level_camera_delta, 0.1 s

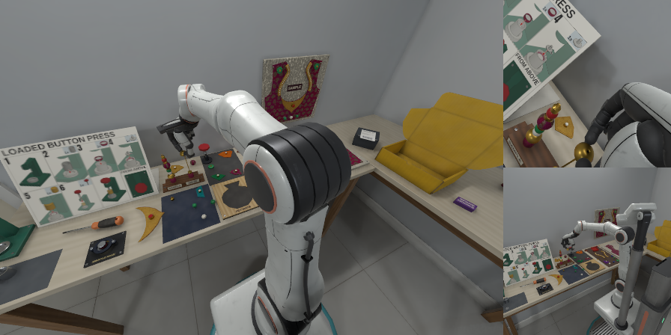R -288 431 578, -3 100 3, -75 -4 66, 12, tips 24 42 155, 25 87 157, 9 64 88, -15 62 79, -32 59 72. Base. Camera 595, 0 66 75, 100 0 0

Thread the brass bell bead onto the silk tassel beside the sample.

R500523500500500500488t501509496i501491496m500500500r500500500l501500500
